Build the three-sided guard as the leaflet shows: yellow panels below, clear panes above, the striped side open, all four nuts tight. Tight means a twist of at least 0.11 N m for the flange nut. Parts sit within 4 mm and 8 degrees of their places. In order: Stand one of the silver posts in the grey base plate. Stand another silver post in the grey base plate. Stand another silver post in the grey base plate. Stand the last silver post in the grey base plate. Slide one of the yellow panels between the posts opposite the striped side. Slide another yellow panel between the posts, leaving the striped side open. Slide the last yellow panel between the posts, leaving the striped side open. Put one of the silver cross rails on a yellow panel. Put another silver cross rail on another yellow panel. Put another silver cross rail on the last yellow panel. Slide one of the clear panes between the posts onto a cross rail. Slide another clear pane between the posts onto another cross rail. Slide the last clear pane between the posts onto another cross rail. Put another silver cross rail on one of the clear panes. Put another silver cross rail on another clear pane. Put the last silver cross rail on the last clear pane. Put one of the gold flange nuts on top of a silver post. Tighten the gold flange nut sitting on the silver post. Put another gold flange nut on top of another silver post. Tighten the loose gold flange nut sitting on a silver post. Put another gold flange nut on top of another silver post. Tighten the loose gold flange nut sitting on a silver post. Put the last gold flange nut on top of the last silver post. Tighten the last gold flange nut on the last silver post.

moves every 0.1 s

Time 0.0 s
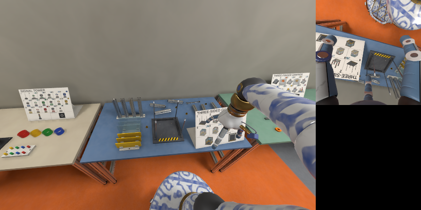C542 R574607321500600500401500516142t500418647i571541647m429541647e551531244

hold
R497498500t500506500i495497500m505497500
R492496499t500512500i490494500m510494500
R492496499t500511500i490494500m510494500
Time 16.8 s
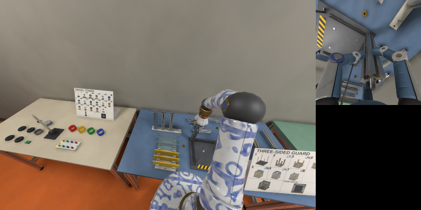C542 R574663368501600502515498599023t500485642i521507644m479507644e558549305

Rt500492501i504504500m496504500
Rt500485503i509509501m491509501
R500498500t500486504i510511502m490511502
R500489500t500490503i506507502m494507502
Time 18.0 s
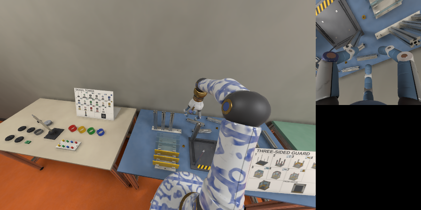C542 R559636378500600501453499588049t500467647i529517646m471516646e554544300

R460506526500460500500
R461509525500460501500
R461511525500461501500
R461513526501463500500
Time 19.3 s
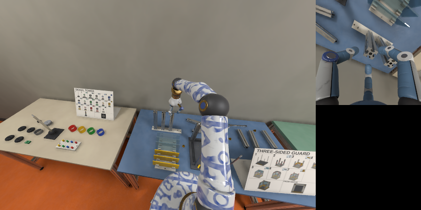C542 R531647396500600500401500515049t500467647i529516646m471516646e548562320

R500521500e505508505
R501523500
R500523500
R500523500t500503500i498499500m502499500
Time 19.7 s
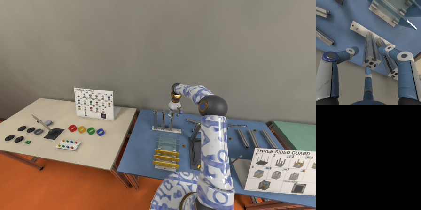C542 R531657396500600500401500515049t500467647i529516646m471516646e549565323

R500521500t500508500i493496500m507496500
R500517499t500512500i490494500m510495500
R500509500t500512500i490494500m510495500
Rt500505500i491495500m509495500
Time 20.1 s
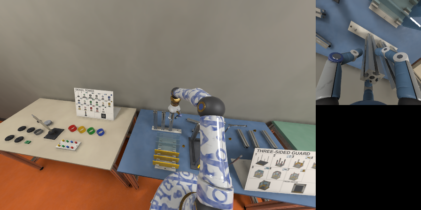C542 R531664396500600500401500515031t500479647i522512647m479512647e549568324

Rt500502500i499500500m501500500
Rt500505497i490496495m509496496
Rt500514493i479490488m519490489
Rt500521488i470484480m529484481
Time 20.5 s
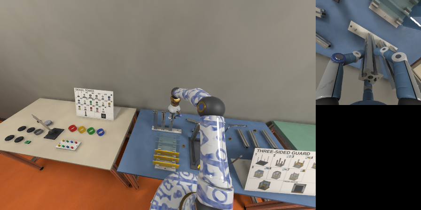C542 R531664396500600500401500515024t500484645i520509646m479510646e549568324

Rt500522487i467483477m533483477
Rt500520488i467484478m532484478
Rm532485478
Ri467485478
hold
R500498500
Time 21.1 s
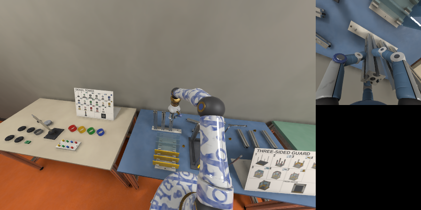C542 R531664396500600500401500515017t500488643i518506645m482507644e550568324

R500493500i469488480m531487480
R500486499
R500481499
R500479500t500516490i469488479m531489480
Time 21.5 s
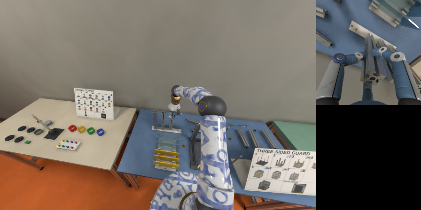C542 R531659396500600500401500515017t500488643i518506645m482507645e549566323

R500481500
R500483500
R500489500
Ri468489479m531489480
